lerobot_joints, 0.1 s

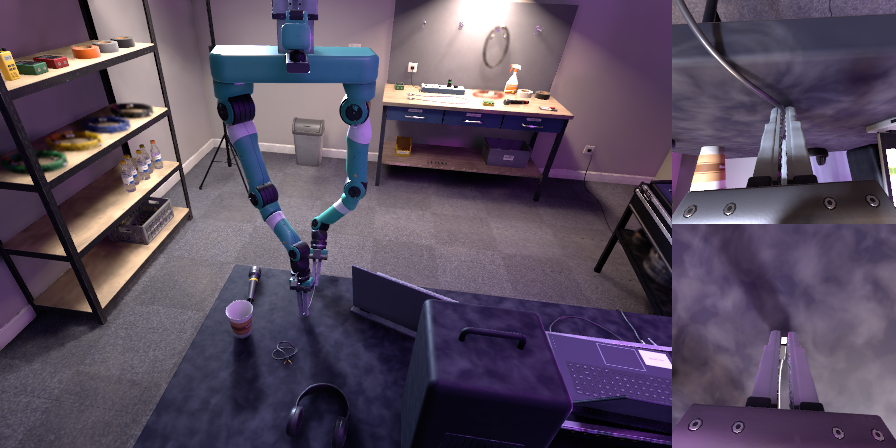R joints -40 15 44 -12 -45 -110, 296 0 22, 28 4 -96, -36 -92 -15, 8. L joints -105 -10 53 127 60 -52, 135 53 16, 68 -14 -72, 20 98 0, 4. Torso joints 443. Base. Camera 1301 -33 1097, -82 11 -56, 12 99 3
{"right_j1.pos": -39.7, "right_j2.pos": 15.2, "right_j3.pos": 43.6, "right_j4.pos": -12.1, "right_j5.pos": -45.0, "right_j6.pos": -110.1, "right_grip.pos": 10, "left_j1.pos": -104.9, "left_j2.pos": -10.0, "left_j3.pos": 53.2, "left_j4.pos": 127.1, "left_j5.pos": 60.5, "left_j6.pos": -51.9, "left_grip.pos": 5, "t1.pos": 443.4, "forward.pos": 0.0, "left.pos": 0.0, "turn_left.pos": 0.0}

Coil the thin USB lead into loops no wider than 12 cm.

{"right_j1.pos": -34.7, "right_j2.pos": 19.7, "right_j3.pos": 38.6, "right_j4.pos": -2.0, "right_j5.pos": -48.3, "right_j6.pos": -112.7, "right_grip.pos": 0, "left_j1.pos": -104.1, "left_j2.pos": -13.1, "left_j3.pos": 59.4, "left_j4.pos": 127.8, "left_j5.pos": 61.6, "left_j6.pos": -55.2, "left_grip.pos": 1, "t1.pos": 443.4, "forward.pos": 0.0, "left.pos": 0.2, "turn_left.pos": 0.0}
